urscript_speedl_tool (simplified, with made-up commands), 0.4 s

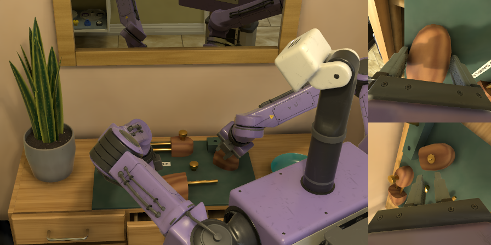R 151 1083 1387, -24 82 51, 67 52 -53, 23. L -56 1148 1279, 26 97 4, -14 0 99, 85. Base. Camera 1173, 2 58 82, 100 -3 0

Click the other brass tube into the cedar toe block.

right: speedl(in_tool([0.106, -0.023, 0.009, 0.23, 0.85, -1.16]), a=5)
right: rq_move(181)
left: speedl(in_tool([0.000, 0.000, 0.000, 0.00, 0.00, 0.00]), a=5)
left: rq_move(52)
set_base([0.000, 0.000, 0.000])
